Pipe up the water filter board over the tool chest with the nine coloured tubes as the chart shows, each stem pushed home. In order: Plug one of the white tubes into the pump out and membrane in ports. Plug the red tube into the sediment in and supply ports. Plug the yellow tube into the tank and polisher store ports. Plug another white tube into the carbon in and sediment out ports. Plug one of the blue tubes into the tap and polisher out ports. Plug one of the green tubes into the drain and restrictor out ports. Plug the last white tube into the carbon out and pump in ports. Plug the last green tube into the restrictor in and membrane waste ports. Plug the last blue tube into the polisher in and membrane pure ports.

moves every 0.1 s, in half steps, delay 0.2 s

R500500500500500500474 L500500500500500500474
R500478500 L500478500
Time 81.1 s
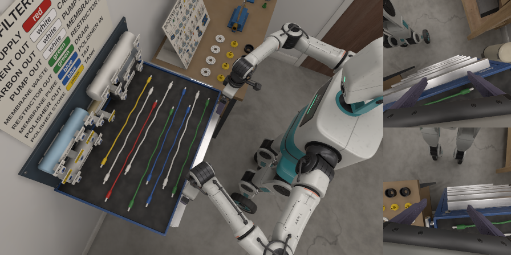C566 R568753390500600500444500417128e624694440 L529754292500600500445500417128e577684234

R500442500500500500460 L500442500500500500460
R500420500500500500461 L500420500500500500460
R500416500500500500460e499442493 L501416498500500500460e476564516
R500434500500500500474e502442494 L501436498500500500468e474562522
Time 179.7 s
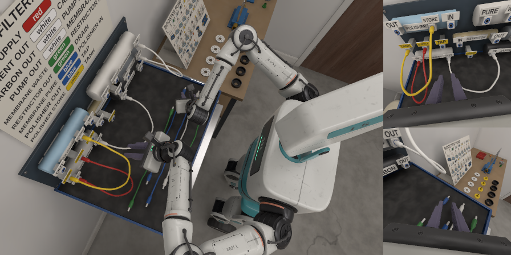C566 R521746395492571570599500512027e563665404 L468726319431570519526500597024e513657234

R492528518 L559528447498460499500
R497536507 L560528449498460499500
R500526500499500502500 L560526449498462499500
R500508500499500502473 L558526448498462499500e496500542
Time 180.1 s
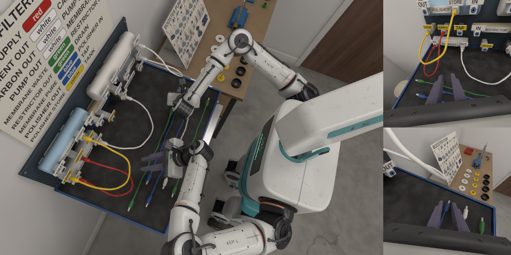C566 R518750401505571570600499494027e561669404 L482731307429571499498499600024e513655240

R498504499500500500500 L558526448500462500500e498502542
L554526453500464500500
L533516473498478499500
L510506491499492497500
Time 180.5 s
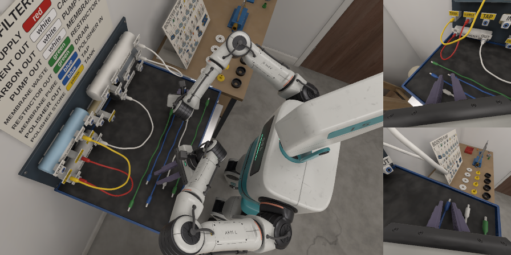C566 R518753402505571571600500493027e560671404 L495736296432570478469499595024e512655250

hold
hold
hold
hold
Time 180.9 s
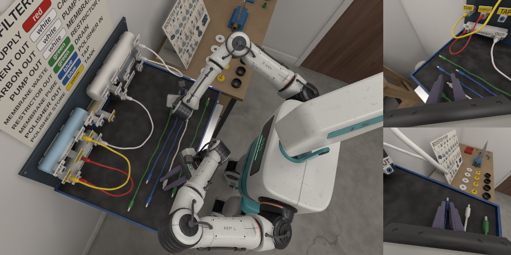C566 R518753401505570571600500493012e560672404 L499738292435571472460500591024e511656253

R503486497498490499500
R504470495498478499500
R504470495500470500500
R506484492500466500500 L501500507500502500500
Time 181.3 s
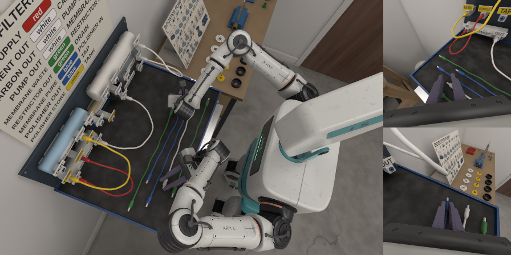C566 R518751401501571570600500499012e561671404 L499739292435571472460500591024e511656253

R504492491500464500500e523476518 L497512544500512500500
R505492493500464500500e524476516 L493524584500524500500
R505494493500464500500 L491528600500530500500
R504492491500464500500 L490524596500530500500
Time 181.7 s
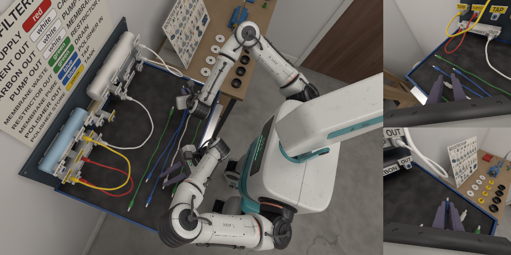C566 R519747399482571568597500525012e566665409 L499740299434571476466500594024e511657256

R504492491500466500500 L495514559502518501500
R506494492501468498500 L499504519502506501500
R505494493500480500500
R502498496
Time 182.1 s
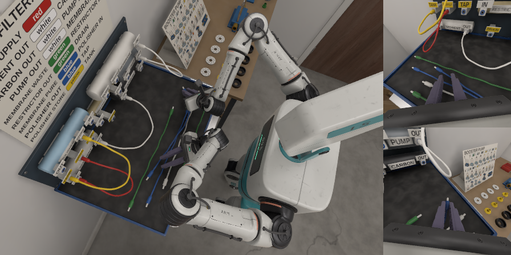C566 R520746397464571561586500551012e572661414 L498744315431571487481500598024e511660267

hold
R499500502501500498500
R500500500
R500500500
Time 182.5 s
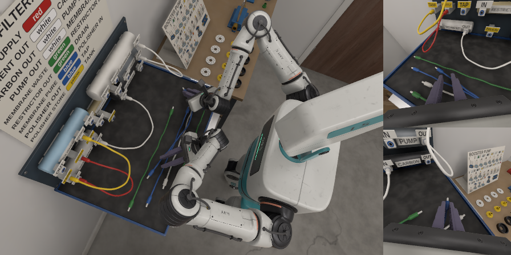C566 R521745397461571559583500556012e575660416 L497744315431571487482500598024e510660267

hold
hold
L493504495500486500500
L486506488500470500497
L482506486500466500500
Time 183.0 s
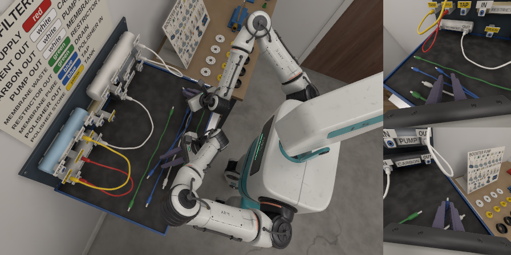C566 R521745397461571559583499556012e575660416 L497744315431571486480500598024e510660267

L484506487500466500500
L485504485500466500500
L485504485500466500500
L484506487500466500500e502508516
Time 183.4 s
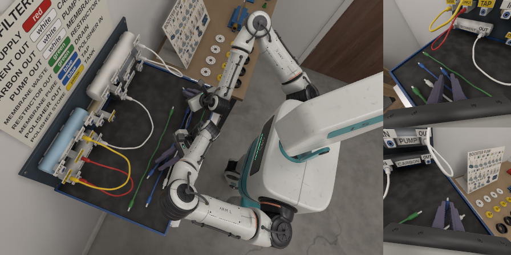C566 R521745397461571559583499556012e575660416 L494746312437571469455500589021e510664271

L484506487500466500500e507500520
L484504487499466502500e504504517
L482504486499468502497e499512513
L482506486500468500500e497516507
